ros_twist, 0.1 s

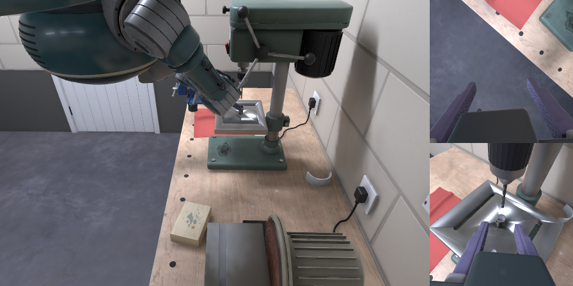R 414 -19 252, 75 -16 -65, -21 -98 -1, 40. L 310 283 313, 0 0 -100, 0 -100 0, 80. Camera -258 -628 739, 56 59 -59, 72 -69 0

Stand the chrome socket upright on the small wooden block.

right_twist: {linear: {x: 0.028, y: -0.004, z: -0.024}, angular: {x: 0.00, y: 0.00, z: 0.00}}
right_gripper: {position: 0.040}
left_twist: {linear: {x: 0.000, y: 0.000, z: 0.000}, angular: {x: 0.00, y: 0.00, z: 0.00}}
left_gripper: {position: 0.080}
